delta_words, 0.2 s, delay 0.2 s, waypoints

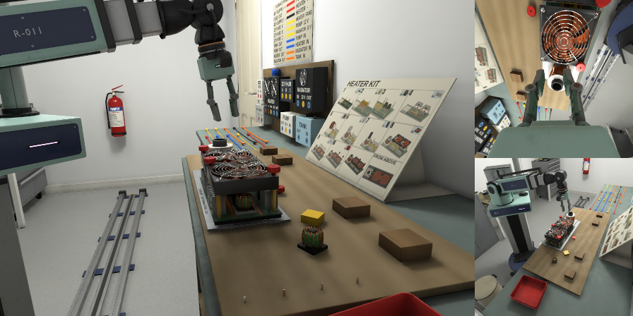R -31 77 776, 17 98 6, -93 18 -33, 34. Base. Camera 276, -1 24 97, 100 3 0

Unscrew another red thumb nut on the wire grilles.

R left 53 down 44 away 1 tipaway 4 cw 53 tipleft 8 B500499500
